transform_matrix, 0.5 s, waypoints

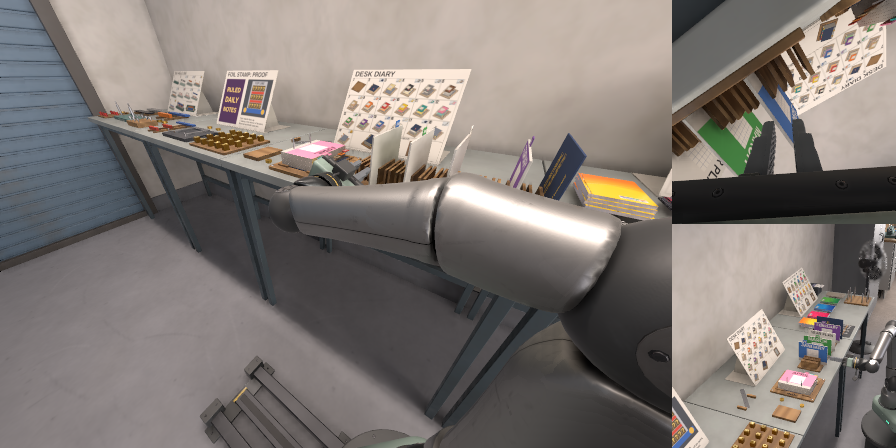R 505 5 71, 73 -69 0, 61 65 45, 16. Base. Head -9 34. Camera 20 137 256, 82 -12 -56, -15 -99 0
matrix: 0.312 0.611 0.728 0.505 0.330 0.648 -0.686 0.005 -0.891 0.454 0.000 0.071; gripper: 0.016
base: 0.000 0.000 0.000
head: -0.151 0.594

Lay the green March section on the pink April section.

matrix: -0.002 0.690 0.724 0.446 0.000 0.724 -0.690 -0.067 -1.000 -0.001 -0.002 0.071
